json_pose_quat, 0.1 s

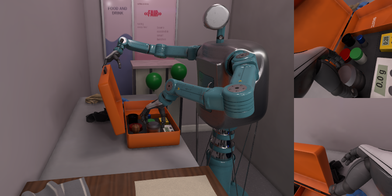R 638 -314 1078, -17 71 -68, 97 0 -25, 71, tips 15 4 124, 21 90 125, 4 90 125. L 454 168 900, 0 -1 -100, -79 62 -1, 74, tips 15 -2 124, 21 -92 125, 4 -91 125. Base. Camera 626 1099 1340, -14 -94 -31, -99 15 0
{"right": {"position": [0.638, -0.314, 1.078], "rotation": [0.350, -0.683, -0.612, -0.188], "gripper": 0.071, "thumb": [0.015, 0.004, 0.124], "index": [0.021, 0.090, 0.125], "middle": [0.004, 0.090, 0.125]}, "left": {"position": [0.454, 0.168, 0.900], "rotation": [0.001, -0.437, 0.899, -0.004], "gripper": 0.074, "thumb": [0.015, -0.002, 0.124], "index": [0.021, -0.092, 0.125], "middle": [0.004, -0.091, 0.125]}, "base": [0.000, 0.000, 0.000]}

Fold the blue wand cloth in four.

{"right": {"gripper": 0.070, "thumb": [0.015, 0.005, 0.124]}, "left": {"position": [0.454, 0.168, 0.929], "rotation": [0.000, -0.437, 0.899, -0.003], "index": [0.021, -0.093, 0.125], "middle": [0.004, -0.092, 0.125]}}
